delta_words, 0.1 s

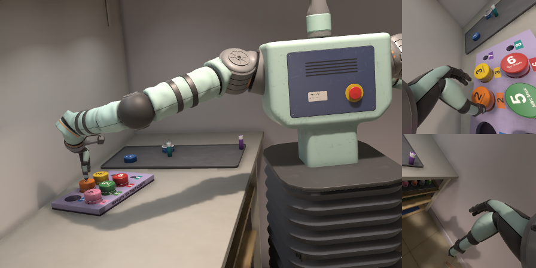R 430 380 1669, 0 100 0, -7 0 100, 81, tips 13 -10 103, 18 89 104, 3 90 105. L -401 467 1420, 0 100 -1, 20 -1 -98, 60, tips 14 -3 104, 20 -76 105, 5 -75 105. Base. Camera 544, -2 25 97, 100 8 0

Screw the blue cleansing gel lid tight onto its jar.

R right 0 tipaway 0t500500500m500500500 L right 13 up 11 away 38 ccw 4 close 1t499500500i500501500m500500500 B500500500
